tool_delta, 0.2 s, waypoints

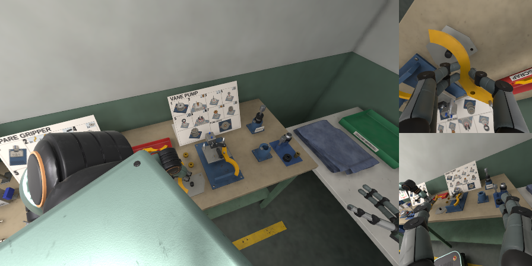R 515 554 179, -56 16 81, 80 33 50, 126, tips 0 -75 146, 12 74 147, -12 74 147. L -88 733 346, 7 97 23, -94 -1 33, 13, tips 0 13 144, 12 -16 146, -12 -17 146. Base. Head 46 51. Camera 1701, 0 77 63, 100 0 0

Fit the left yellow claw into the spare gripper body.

R500500500500500500500 L466462504504496499487t500470481i500527487m500525488 B500500500
